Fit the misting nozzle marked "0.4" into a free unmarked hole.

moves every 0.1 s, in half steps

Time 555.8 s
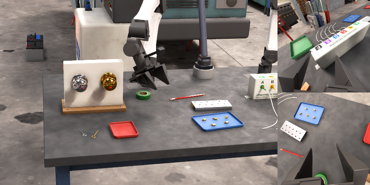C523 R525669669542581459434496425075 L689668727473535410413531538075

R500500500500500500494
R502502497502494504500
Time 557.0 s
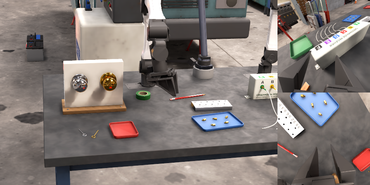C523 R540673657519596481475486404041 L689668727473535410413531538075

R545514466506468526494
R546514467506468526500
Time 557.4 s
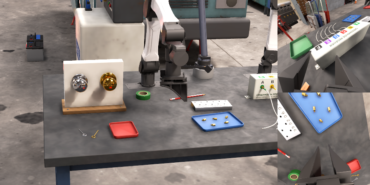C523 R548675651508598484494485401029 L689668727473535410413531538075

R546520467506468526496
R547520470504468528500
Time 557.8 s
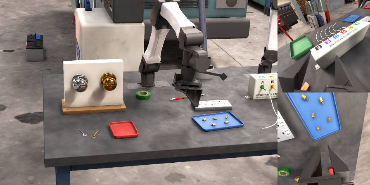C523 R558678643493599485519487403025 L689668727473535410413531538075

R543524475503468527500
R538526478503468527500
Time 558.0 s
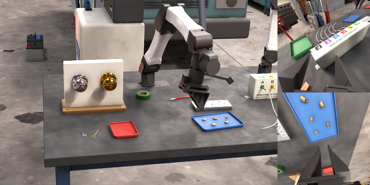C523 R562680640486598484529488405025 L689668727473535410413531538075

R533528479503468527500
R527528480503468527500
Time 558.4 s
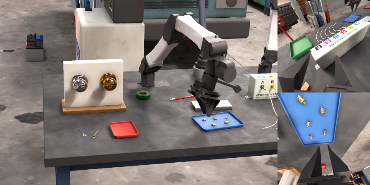C523 R568685636475594479549494413025 L689668727473535410413531538075

R511526495502478521500
R504520498502486514500
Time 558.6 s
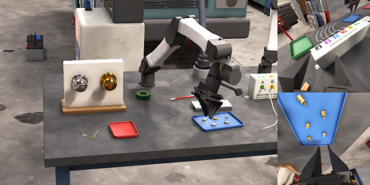C523 R569686636471593477554496416025 L689668727473535410413531538075

R501514498504492508500
R500508503
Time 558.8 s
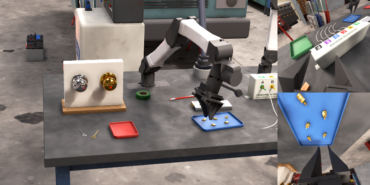C523 R569687635470593477556498417025 L689668727473535410413531538075

hold
hold
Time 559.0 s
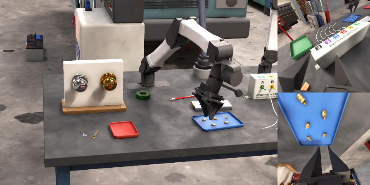C523 R569687635470593477556498417025 L689668727473535410413531538075

R514508508497494510500
R529508511491492519500
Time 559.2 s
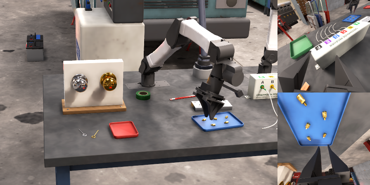C523 R570687636468591475557498418025 L689668727473535410413531538075

R543506516488488523500
R547504517486488527500
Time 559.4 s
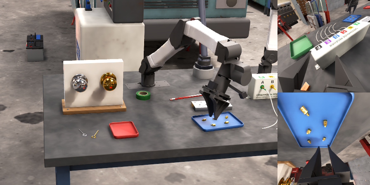C523 R575687637462587469561498421025 L689668727473535410413531538075

R547504517484486525500
R545504516481486526500
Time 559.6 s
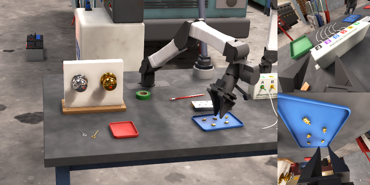C523 R578687639458583464564498423025 L689668727473535410413531538075

R544504517480486525500
R546506519479486522500
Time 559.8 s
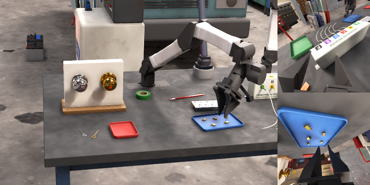C523 R582686640454577456568498426025 L689668727473535410413531538075

R541506515483486517500
R530506510486490512500
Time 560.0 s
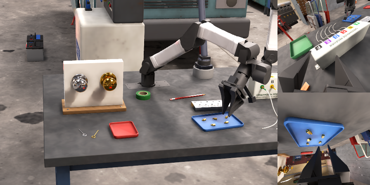C523 R587686642452570448572498431025 L689668727473535410413531538075

R518510506
R509512501495498504500
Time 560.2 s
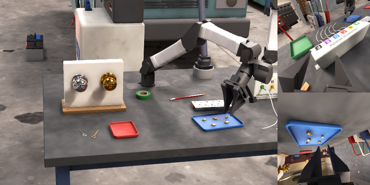C523 R588685643452569446573497432025 L689668727473535410413531538075

hold
hold
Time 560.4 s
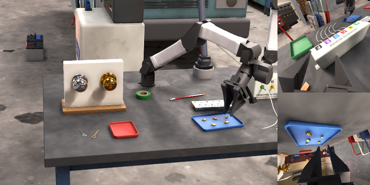C523 R589686643452568445573497432025 L689668727473535410413531538075

hold
R501532498499506502500
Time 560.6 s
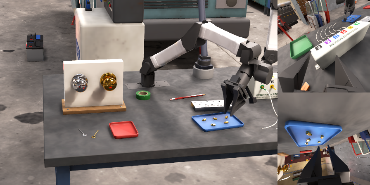C523 R588686643452568445573497432025 L689668727473535410413531538075

R501550498500512500500
R501548498500510500500
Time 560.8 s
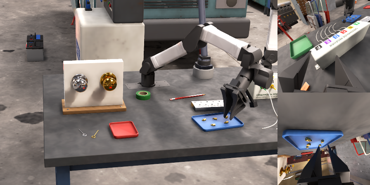C523 R588691642449568448570497428025 L689668727473535410413531538075

R503530500500506500500
hold
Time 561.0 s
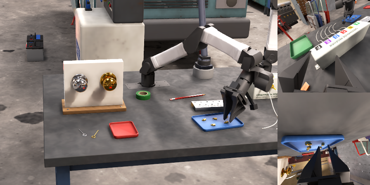C523 R588692643449568448569497428025 L689668727473535410413531538075

hold
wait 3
R502518504505498504493
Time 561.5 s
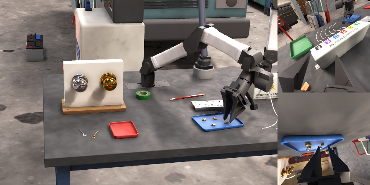C523 R588692642449568448569496427025 L689668727473535410413531538075

R501524506509496504500
R498520506
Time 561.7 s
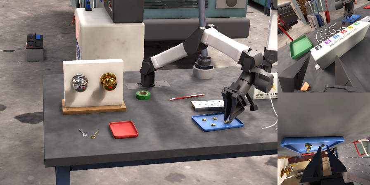C523 R588693643448568449569498428018 L689668727473535410413531538075

R502514507506498502500
hold
hold
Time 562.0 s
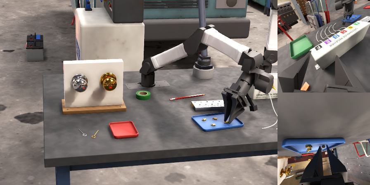C523 R588694643448569449570499428018 L689668727473535410413531538075

hold
R499512504506498502482
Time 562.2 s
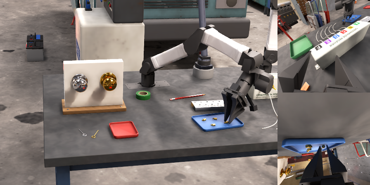C523 R588694643448569449570499428015 L689668727473535410413531538075

hold
R501512506
R501512506504500501500
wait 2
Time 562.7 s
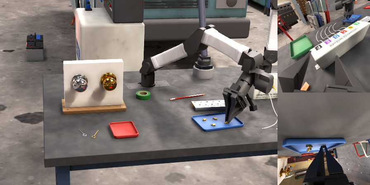C523 R588694643449569449570499429008 L689668727473535410413531538075

R498502506514502495500
R496490509523504489500
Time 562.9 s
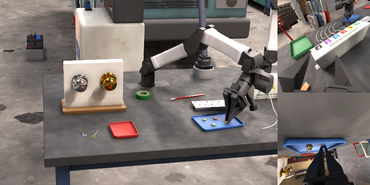C523 R588693643449570451570500428008 L689668727473535410413531538075

R492476514527504483500
R485474524530502480500
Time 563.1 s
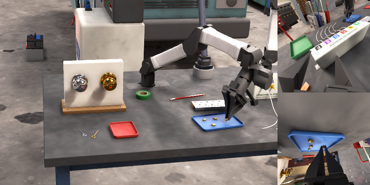C523 R588691644453577457569502428008 L689668727473535410413531538075

R482472529530502475500
R481460533528504471500
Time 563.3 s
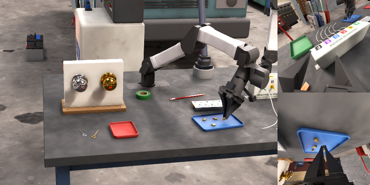C523 R586691647458584467569506427008 L689668727473535410413531538075

R484454533525506469500
R484458535524506470500
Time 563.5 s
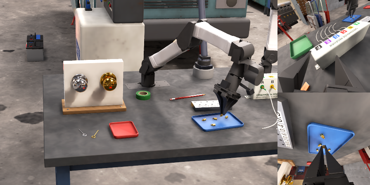C523 R585689649463589474568507427008 L689668727473535410413531538075

R483464540526506472500
R484472543526506472500
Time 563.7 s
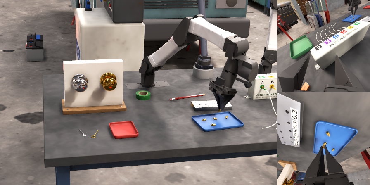C523 R583685654473595486566508426008 L689668727473535410413531538075

R482474541526506472500
R481474543526506472500
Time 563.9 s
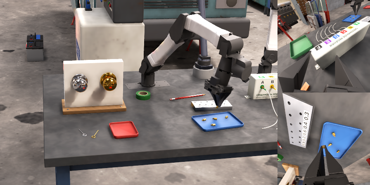C523 R581684659481598496565510425008 L689668727473535410413531538075

R481476540526508472500
R481478540524508473500
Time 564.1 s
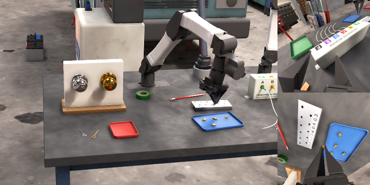C523 R579682662487599504564511424008 L689668727473535410413531538075

R479480539521508471500
R480482537519506467500
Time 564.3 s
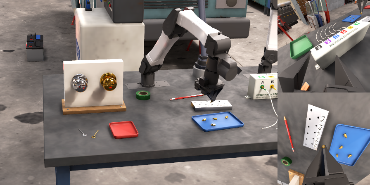C523 R577681667497599515563514423008 L689668727473535410413531538075

R480486537516508465500
R482490539514508463500
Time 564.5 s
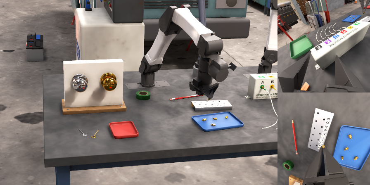C523 R574680671508597522562513423008 L689668727473535410413531538075

R482492539513508462500
R482492534510510463500
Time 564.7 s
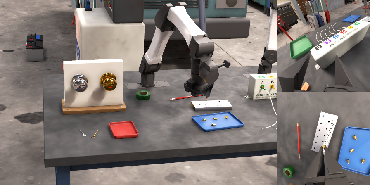C523 R572680675520594528561510421008 L689668727473535410413531538075

R482496531508510461500
R482500531508510461500
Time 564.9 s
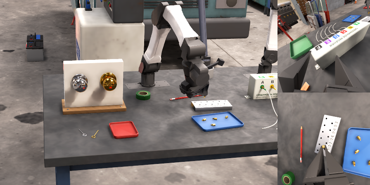C523 R571681678532590531559507419008 L689668727473535410413531538075

R484506528505510462500
R486508522503512462500
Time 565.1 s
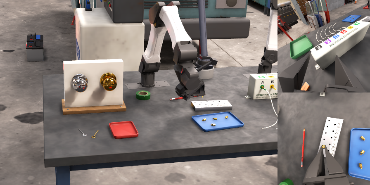C523 R569682681543584533556503417008 L689668727473535410413531538075

R491510513502510470500
R495510506502508477500
